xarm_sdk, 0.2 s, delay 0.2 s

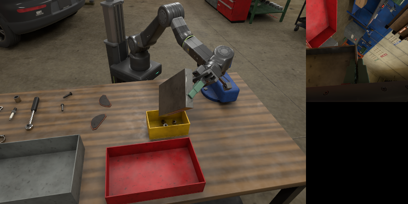R 688 -478 291, -6 -97 -22, 64 -20 74, 4. Camera 911 -994 738, -45 61 -66, 81 59 0
arm.set_servo_cartesian([688.3, -478.1, 291.0, 106.3, 39.8, 7.0])
arm.set_gripper_position(30)

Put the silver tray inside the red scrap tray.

arm.set_servo_cartesian([675.2, -518.6, 312.3, 114.2, 24.9, 7.0])
arm.set_gripper_position(0)
